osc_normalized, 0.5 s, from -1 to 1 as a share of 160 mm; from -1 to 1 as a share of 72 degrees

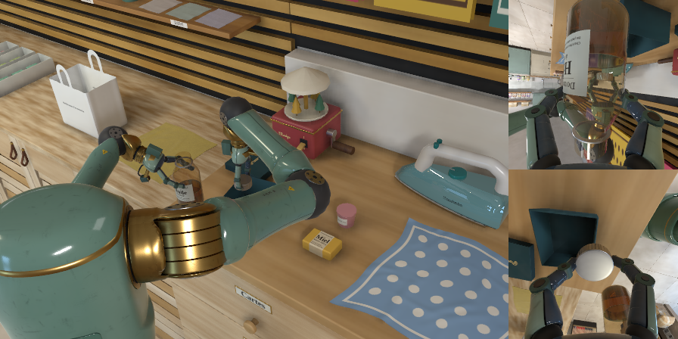R 431 -261 137, 0 0 -100, -91 41 0, 31, tips 0 -20 95, 0 22 96. L 444 -134 159, -29 -83 -47, 94 -33 0, 51, tips 0 32 96, 0 -30 97. Camera -536 -250 877, 80 -3 -59, -10 -99 -8

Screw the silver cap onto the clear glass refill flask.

[-0.001, 0.378, 0.530, -0.001, 0.000, 0.471, 0.61, 0.000, 0.000, 0.000, 0.000, 0.000, 0.000, 0.000, 0.000, 0.000, 0.000, 0.000, 0.000, 0.13, 0.000, 0.000, 0.000, 0.000, 0.000, 0.000]
